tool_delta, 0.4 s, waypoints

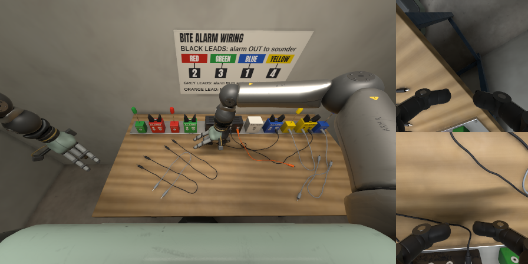R 91 577 372, -5 100 5, -100 -5 -5, 24, tips 0 -22 129, 23 103 129, 0 20 131, -23 102 129. L -513 539 297, 14 99 8, -77 6 64, 24, tips 0 22 129, 23 -101 131, 0 -20 131, -23 -102 130. Base. Head 0 52. Camera 665, 1 79 62, 100 -1 0

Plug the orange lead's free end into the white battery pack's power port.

R500496500499500500501t500500500i500500500m500500500r500500500 L496496498500500500499t500500500i500497497m500500500r500499499 B500500500 E499500
